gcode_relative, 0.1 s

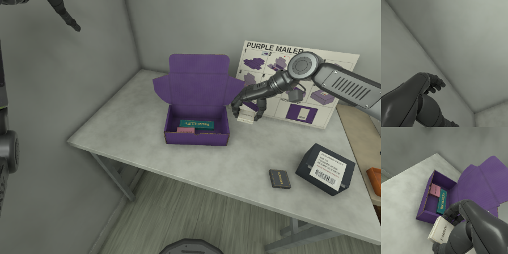R 542 -169 133, 0 0 -100, 29 96 0, 49, tips 16 12 124, 21 76 125, 4 76 125, -13 76 122, -28 73 109. L 620 331 430, 64 -6 -77, -77 7 -64, 84, tips 15 3 125, 21 -96 125, 4 -96 125, -13 -96 122, -27 -95 107. Base. Head 3 44. Camera 111 4 544, 67 4 -75, 5 -100 0

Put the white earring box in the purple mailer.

T1 G91 G1 X1.2 Y23.0 Z1.0 A0.0 B-0.2 C3.0 S34.6
T2 G91 G1 X0.1 Y0.5 Z-0.2 A0.0 B0.0 C0.0 S84.3
